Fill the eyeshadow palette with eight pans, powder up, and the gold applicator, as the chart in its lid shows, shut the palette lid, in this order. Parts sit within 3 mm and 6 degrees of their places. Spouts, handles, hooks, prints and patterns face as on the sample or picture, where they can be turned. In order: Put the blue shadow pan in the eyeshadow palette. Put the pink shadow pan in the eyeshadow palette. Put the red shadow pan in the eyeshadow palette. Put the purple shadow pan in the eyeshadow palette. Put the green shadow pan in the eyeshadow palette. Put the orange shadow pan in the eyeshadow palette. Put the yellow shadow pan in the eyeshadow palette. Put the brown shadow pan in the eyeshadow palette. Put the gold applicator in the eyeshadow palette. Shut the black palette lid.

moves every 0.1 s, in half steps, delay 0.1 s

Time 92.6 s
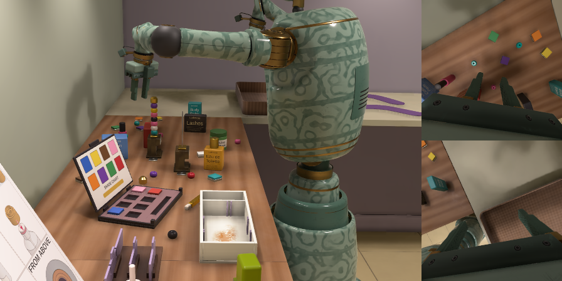C517 R539575780475597504516500599110e609553811 L439599684487599511565500576038e470542607

L499536564501506501500
L499546540
L498552521
L498556510
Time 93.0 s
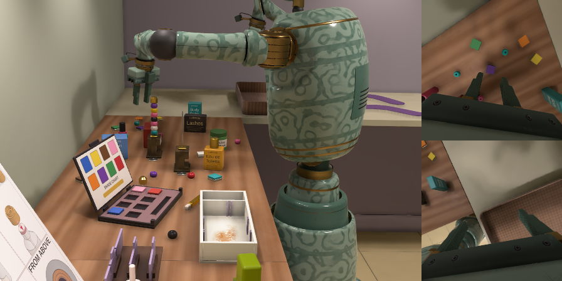C517 R539575780475597504516500599110e609553811 L439608697487599511568500574038e467546621

L500556503
L500548500
L501532499e501510501
L501514499
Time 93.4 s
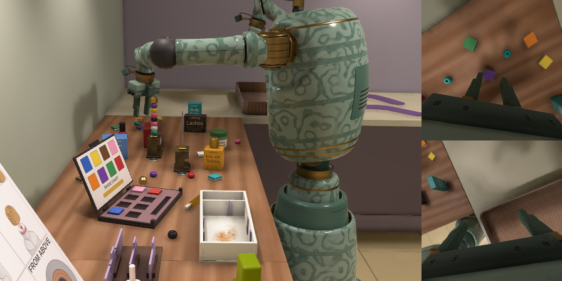C517 R539575780475597504516500599110e609553811 L439619698487599511568500574038e467552623

hold
hold
hold
L499514496
L497530494500502500500
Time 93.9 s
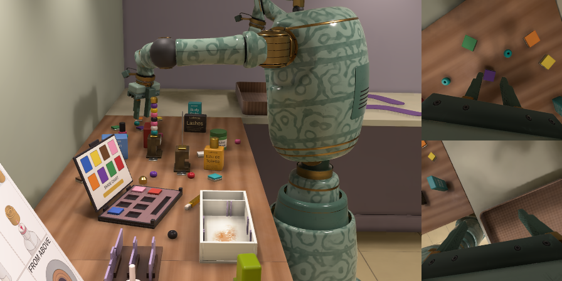C517 R539575780475597504516500599110e610553811 L439620698487598512568500574038e467552624

L499534496
L500530497
L501526499
L501522499
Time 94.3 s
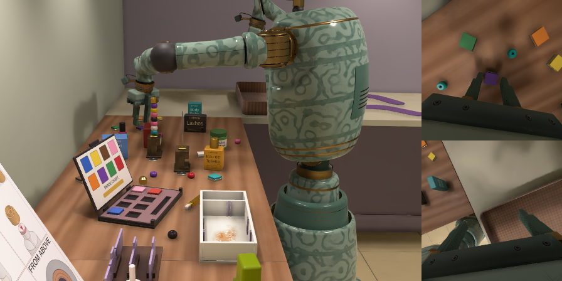C517 R539575780475597504516500599110e610553811 L438627697487599512568500573038e468556624

L500512500
hold
hold
L501498499500500500485
